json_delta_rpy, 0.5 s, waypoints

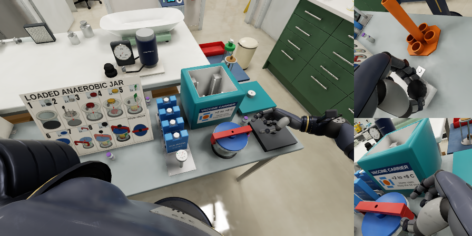R 538 -130 146, -55 69 -48, 78 62 0, 23, tips 15 20 124, 16 73 126, 7 43 74, -10 40 66, -22 39 60. L 14 678 37, 0 -1 -100, -18 98 0, 29, tips 15 -24 124, 23 -69 126, 6 -68 125, -10 -40 65, -21 -39 58. Base. Camera 115 30 651, 52 24 -82, 42 -91 0

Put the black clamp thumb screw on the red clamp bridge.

{"right": {"thumb": {"thumb_x": -0.2, "thumb_y": 0.5, "thumb_z": 0.0}, "middle": {"middle_x": 0.0, "middle_y": 0.0, "middle_z": 0.1}, "ring": {"ring_x": 0.0, "ring_y": 0.0, "ring_z": 0.1}, "little": {"little_x": 0.2, "little_y": 0.0, "little_z": 0.1}}, "left": {"position": {"x": -0.6, "y": 0.2, "z": 21.7}, "grip": 0.14, "thumb": {"thumb_x": 0.9, "thumb_y": -16.6, "thumb_z": -4.1}, "index": {"index_x": -1.0, "index_y": 9.2, "index_z": -2.1}, "middle": {"middle_x": 0.1, "middle_y": 9.1, "middle_z": -3.1}, "ring": {"ring_x": 0.1, "ring_y": 0.0, "ring_z": -6.0}, "little": {"little_x": 1.4, "little_y": -1.0, "little_z": -4.2}}}
